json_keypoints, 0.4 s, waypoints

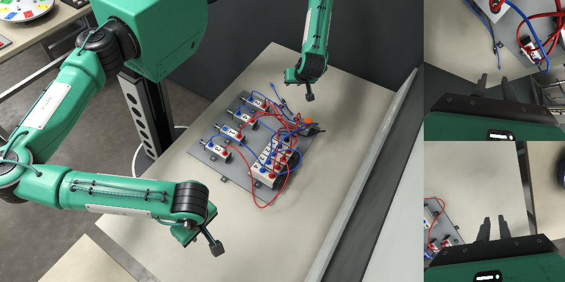R 566 -440 214, 1 1 -100, -12 -99 -1, 20. L 492 262 173, -31 42 -85, -80 -60 0, 34. Base. Camera 731 -589 956, -35 45 -82, 80 60 -1
{"right": {"points": [564.1, -441.6, 333.7, 568.1, -420.5, 214.0, 563.2, -459.7, 213.5]}, "left": {"points": [530.0, 212.2, 275.5, 470.7, 246.5, 173.4, 513.7, 278.5, 173.2]}, "base": [0.0, 0.0, 0.000]}

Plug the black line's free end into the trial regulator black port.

{"right": {"points": [564.1, -442.0, 333.7, 568.2, -420.9, 214.0, 563.3, -460.1, 213.5]}, "left": {"points": [522.8, 209.2, 181.9, 465.1, 256.1, 84.0, 511.7, 282.5, 83.9]}}
